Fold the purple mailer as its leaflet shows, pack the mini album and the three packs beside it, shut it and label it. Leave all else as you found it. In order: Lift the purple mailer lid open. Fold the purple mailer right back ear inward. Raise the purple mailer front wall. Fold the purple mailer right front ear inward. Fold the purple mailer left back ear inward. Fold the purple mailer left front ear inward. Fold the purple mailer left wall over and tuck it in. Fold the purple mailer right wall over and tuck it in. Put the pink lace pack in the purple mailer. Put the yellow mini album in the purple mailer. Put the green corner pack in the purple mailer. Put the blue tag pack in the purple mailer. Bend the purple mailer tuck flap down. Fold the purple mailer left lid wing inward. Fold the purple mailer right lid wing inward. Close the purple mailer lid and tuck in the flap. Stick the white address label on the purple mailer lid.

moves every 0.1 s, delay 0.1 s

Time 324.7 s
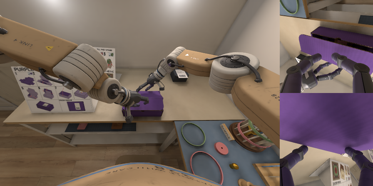C549 R505616355443582500434454440078t500453646i500548647e566541302 L506594312543582537412547499020t500519646i500482647e429514298 E500549

hold
hold
hold
hold
L500498499
L500498500
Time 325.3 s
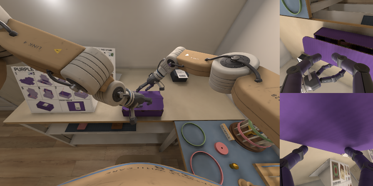C549 R505616355443582500434454440078t500453646i500547647e566542302 L506594312543582538412547499020t500519646i500482647e429515298 E500549

Ri500496499
hold
hold
hold
L507506500
L513514501
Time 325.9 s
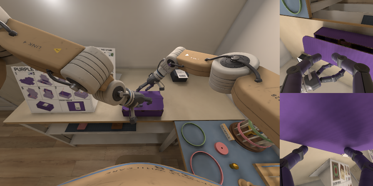C549 R505616355443582500434454440076t500453646i500545646e566542302 L508596312543582538412547499020t500519646i500482647e430515299 E500549

Ri500499501 L513520503
L509521506e509517504
L504520511
L500518515
L499513517
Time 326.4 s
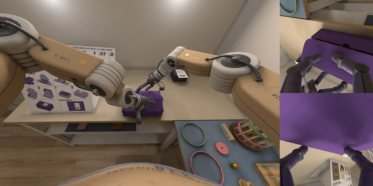C549 R505615355443582500434454440076t500452646i500545647e566541302 L511605317543582538412547499018t500517645i500482647e433523301 E500549

R500500498i500501500 L499509516
R500503498 L500509508t500503502
R500508497 L499512500
R500510497 L499513495
R500511497t500501500 L500512494t500504502
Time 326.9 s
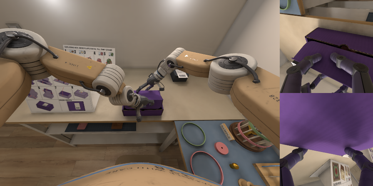C549 R505618355443582500435454440080t500452646i500548646e565543302 L511611320543582537412547499019t500517646i500482647e432529302 E500549

L500506495
L499501497
R499503496t500503500i500494501 Lt500501500
Rt500507500i500488501 Lt500499499
Rt500511500i500482500 Lt500498499
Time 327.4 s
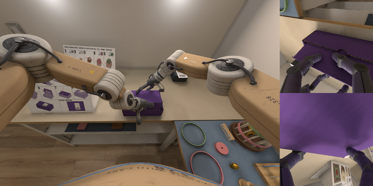C549 R506619355442582499435453440080t500453646i500550646e565544302 L511613319543582538412547499022t500520647i500482647e433531302 E500549

R499500497t500511499i500480499 L499497498
R499490499t500506500i500486500 L499490493500500501500
R500479501t500495500i500496500 L497480489499500502500t500499499
R504470503501501500500t500493500i500491500 L493466493495502505500e497470495
R511471502501503502500i500488501 L488459503491503507500e492463492
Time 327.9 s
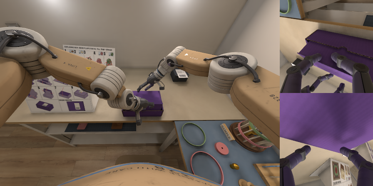C549 R507611357442582500434454440064t500453646i500534646e566540302 L509604317540585534410543499020t500518646i500482647e433524301 E500549

R526476499502510505500e553490499 L489465519492502507500
R541484496502516507500t500501500i500493500e578498492 L493481530495502505500
R550487495503520510500t500514499i500488496e585508482 L497502525497501503500
R552488493503521511500t500505500i500495500 L499517512
R550487493504521511500t500512500 L500522502
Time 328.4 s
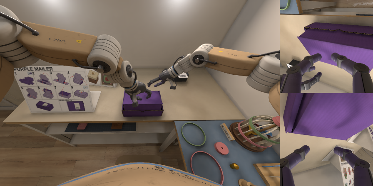C549 R528603356435572524426446460043t500461646i500520646e602540295 L506603326535590526407537498020t500518646i500482647e431519299 E500549

R550490493503521510500t500512501 L499524499
R548490494503520510500t500512500 L498523498
R549489494503521510500t500511500 L498524498t500502501
R548490494503521510500t500508497i500486495 L498523498
R549489494503521511500t500504500i500500499 L499521498
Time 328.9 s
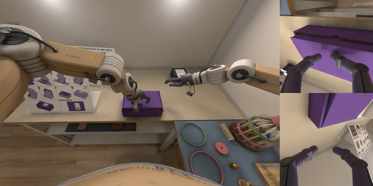C549 R552599354438560550425436483025t500477645i500518646e628546275 L506614326535590526407537498018t500516645i500482647e432528302 E500549

R547490494504521511500i500503501 L499513498t500503502
R548490494504521510500i500507502 L499503498t500503502
R547489495504521510500 L498488498t500504502
R548489495504521510500 L497477499t500501500i500501499
R540491495503518509500 L492471500500500499500t500493498i500507498e490481497
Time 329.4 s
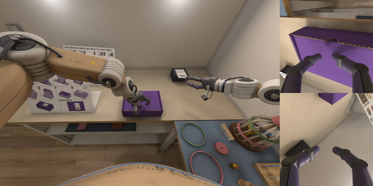C549 R580593353453545576437423507026t500478646i500521647e639547254 L505612326535590527407537498020t500519647i500483646e431528302 E500549

R533492496503515507500 L484470500500500498500t500488495i500514495e481480496
R519495498502509504500 L471474501500500497500t500496499i500503499e465483494
L459478502500500496500t500494498i500509497
L453480503500500495500t500505502i500494503
L453481502500500495500t500504502
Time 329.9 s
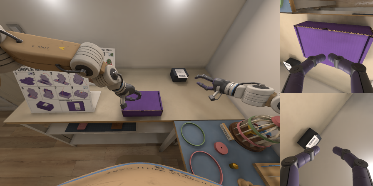C549 R587592353460541582442419512027t500478646i500521647e641546248 L488600327541587527410544498005t500512645i500490645e411520297 E500549

L459484501500500496500
L467487501500500497500
L481492500
hold
hold
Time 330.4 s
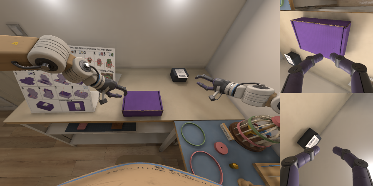C549 R587592353460541582442419512027t500478646i500521647e642546248 L477595328544585527412547498013t500515646i500486646e396520291 E500549

hold
hold
hold
R498497499 L498499499
R497497499 L497499499
hold
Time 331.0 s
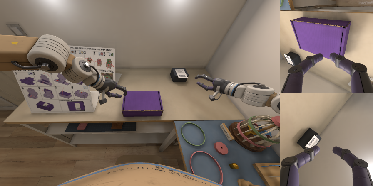C549 R587592353460541582442419512027t500478646i500521647e641546248 L477595328544585527412547498013t500515646i500486646e396520291 E500549

hold
hold
B500501501
B503509510
B506523525
B509536538
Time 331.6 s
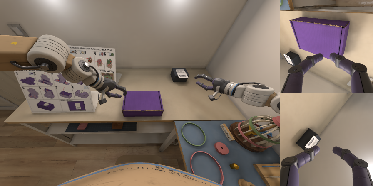C549 R585592353459541582443419512027t500478646i500521647e639546249 L475595328544586527411546498013t500515646i500486646e393520291 E500549

B510540542
B509534536
B506520521
hold
hold
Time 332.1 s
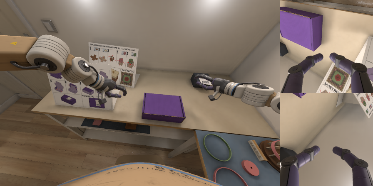C549 R587591352460541582442420512027t500478646i500521647e644545247 L477596328545585527412547498013t500515646i500486646e398520291 E500549

R503500499
hold
hold
hold
hold
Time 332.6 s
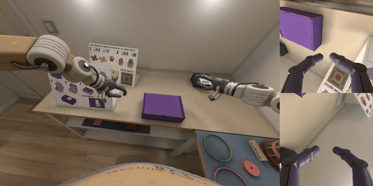C549 R587592353460541582442419512027t500478646i500521647e642546248 L477596328544585527412547497013t500515646i500486646e396520291 E500549

hold
hold
hold
R510502502498505503500
R523507505495511507500
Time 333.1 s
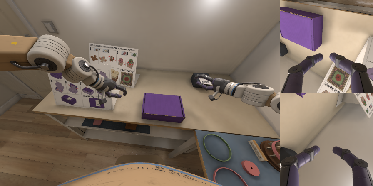C549 R587592353460541582443419512027t500478646i500521647e641546248 L477595328544585527412547498013t500515646i500486646e396520291 E500549

R536512509493517511500
R543515511492520513500
R545516511491521514500
R546515512490522514500
R546515512490522514500
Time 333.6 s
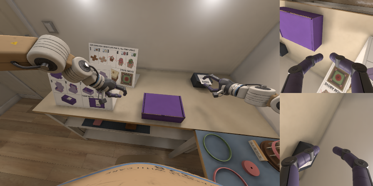C549 R608600358477546586469413539027t500478646i500521647e641547248 L477595328544585527412547498013t500515646i500486646e396520291 E500549

R545515512491521513500
R539513510492519511500
R530509507494515509500
R516504503497508505500
hold
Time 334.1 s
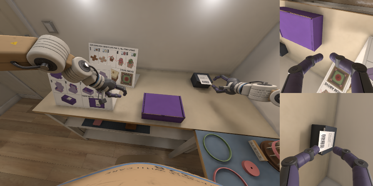C549 R629607364494555583503417555027t500478646i500521647e640549252 L476595328544585527412547498013t500515646i500486646e396520291 E500549

hold
hold
R498507504507501499500
R497517509514501498500
R498524512518501498500
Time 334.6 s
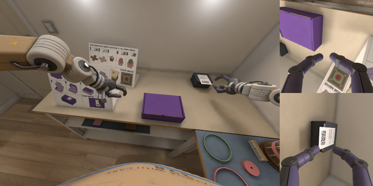C549 R628611366495548588503412548027t500478646i500521647e639553254 L476595328544585527412547498013t500515646i500486646e396520291 E500549

R498525512520501497500e483536517
R498522513519501497500
R497516515516501498500
R498512516512501498500
R498507516509501498500t500505500i500495500
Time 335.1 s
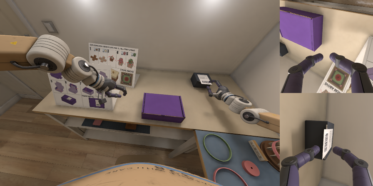C549 R628621375497522597500402522027t500478646i500521646e628570262 L476595328544585527412547498013t500515646i500486646e396520291 E500549

R498503510506500499500
Rt500505500i500495500
Rt500505500i500495500
Rt500505500i500495500
Rt500505500i500495500
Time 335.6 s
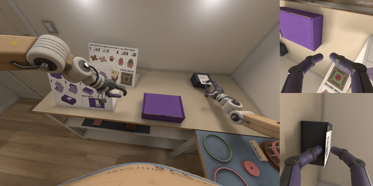C549 R628622377497517598500401517011t500486646i500514647e624574265 L477595328544585527412547498013t500515646i500486646e396520291 E500549

Rt500505500i500495500
Rt500505500i500495500
Rt500505500i500495500
Rt500505500i500495500
Rt500502499i500496499
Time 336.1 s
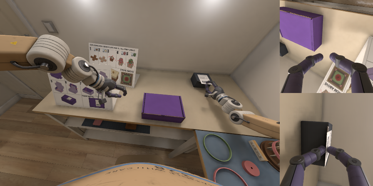C549 R628622377497517598499401517000t500492646i500508647e624574265 L477595328544585527412547498013t500515646i500486646e396520291 E500549

Rt500506497i500491495
Rt500509495i500485492
Rt500510495i500485492
Rt500510495i500485493
R499496497
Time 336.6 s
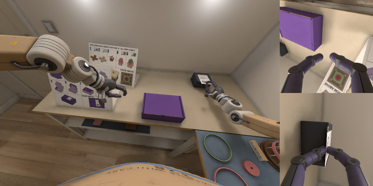C549 R628622378497517599500401517000t500494645i500506646e624574265 L477595328544585527412547498013t500515646i500486646e396520291 E500549

R499489492
R500481485499500500500
R500474476497500500500
R500468473496500500500
R497465470494500501500
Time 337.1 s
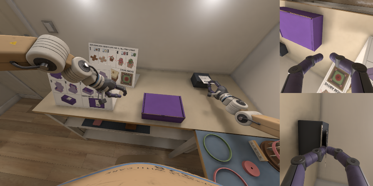C549 R628614371498520598500402520000t500494645i500506646e634564256 L476595328544585527412547498013t500515646i500486646e396520291 E500549

R491466471494498501500
R474472480495495500500
R456480492497493500500
R443486500498492500500
R441489503499491500500e495502515
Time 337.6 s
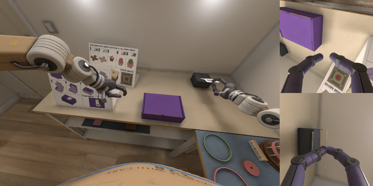C549 R612601362491528596499404528000t500494645i500506646e640554250 L476595328544585527412547498013t500515646i500486646e396520291 E500549

R439490503499491500500
R441490503499491500500
R439491503499491499500
R440491504499491500500
R440492504499491500500
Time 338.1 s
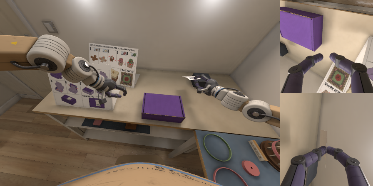C549 R584598364477530593494404529000t500494645i500506646e635558259 L477595328544585527412547498013t500515646i500486646e396520291 E500549

R440491504499491500500e482506529
R438490503499491500500
R439490503499491500500
R440491503499491499500
R441491503499492499500e472504531
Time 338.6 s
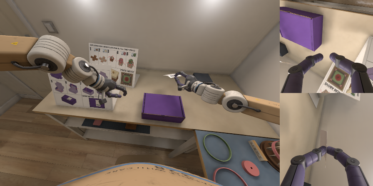C549 R553594366463531588489405529000t500494645i500506646e624562274 L477596328544585527412547498013t500515646i500486646e396520291 E500549

R441491503499492500500e470501531
R441492504499491500500
R441491504499491500500
R441491503499491500500
R451492502499493500500e466497522
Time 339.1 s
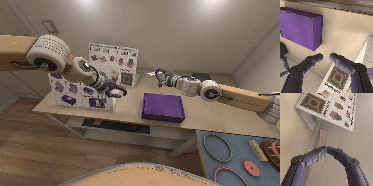C549 R519590369449533580484406529000t500494645i500506646e607563288 L477595328544585527412547498013t500515646i500486646e396520291 E500549

R461493501499494500500
R478496500
hold
hold
hold
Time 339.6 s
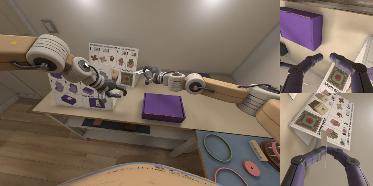C549 R508589369445534577482406529000t500494645i500506646e600562292 L477595328544585527412547498013t500515646i500486646e396520291 E500549

hold
hold
R501499499
R502499499
hold
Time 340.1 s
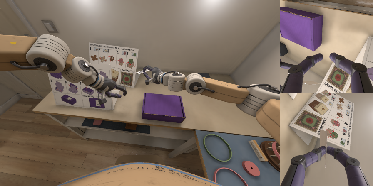C549 R508589369445534577482406529000t500494645i500506646e600562292 L477595328544585527412547498013t500515646i500486646e396520291 E500549

hold
hold
B499501497
B497504487
B495508474
B492512459
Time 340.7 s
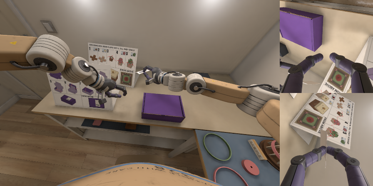C549 R509589369445534577482406529000t500494645i500506646e601562290 L477595328544585527412547498013t500515646i500486646e396520291 E500549

B489515448
B487518438
B486521429
B485523423
B485523421
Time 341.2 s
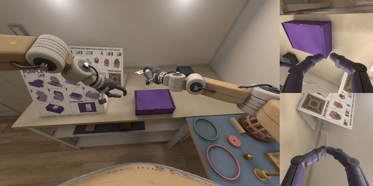C549 R509589369445534577482406529000t500494645i500506646e601562289 L477595328544585527412547498013t500515646i500486646e397520293 E500549

B485523422
B485522426
B487519434
B489517443
B490514454
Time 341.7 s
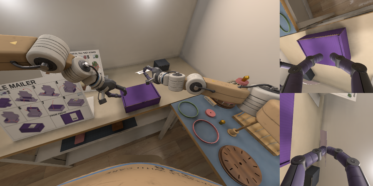C549 R509589369445534577482406529000t500494645i500506646e601562290 L477595328544585527412547498013t500515646i500486646e397520293 E500549

B493510467
B496505482
hold
hold
hold
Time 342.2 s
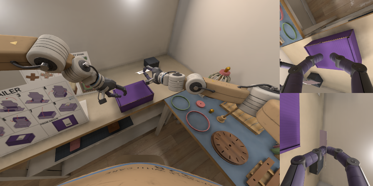C549 R509589369445534577482406529000t500494645i500506646e600562292 L477595328544585527412547498013t500515646i500486646e396520291 E500549

hold
R492505491
R483512482
R475518475
R472522471 L500499501500499500500
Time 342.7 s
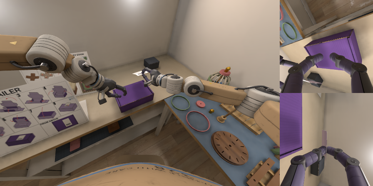C549 R504592365445534577482406529000t500494645i500506646e597566292 L477595328544585527412547498013t500515646i500486646e396520291 E500549

R475523474498500499500 L498499512500495500500
R483522480495500497500e484509501 L496500526500489500500
R493521487491500495500e489501503 L494500542500483500500
R500521490488500494500e492499503 L493501552500479500500
R504519492487500494500e493498503 L494502556501478500500
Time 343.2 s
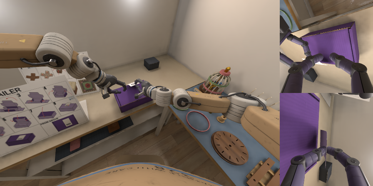C549 R495605355447543573478410537000t500494645i500506646e591571292 L475596341539586534414547482013t500515646i500486646e402521294 E500549

R505518492487500494500 L498505555501479500500
R505516492488500494500 L510514544501485500500
R504514492489500494500 L522523531501492500500
R503508495492500496500t500511495i500487494 L528526522
R501502498497500498500 L526524515
